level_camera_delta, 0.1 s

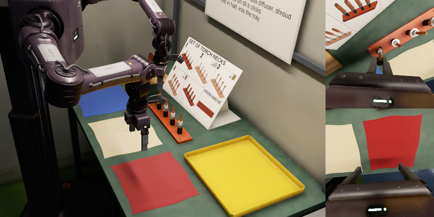R -61 809 1053, 0 100 0, 41 0 -91, 110. L 15 837 1475, -1 100 0, -18 0 -98, 16. Base. Camera 970, 2 54 84, 100 -3 0

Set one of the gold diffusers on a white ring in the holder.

R500500500 L500502499500500500498 B500500500
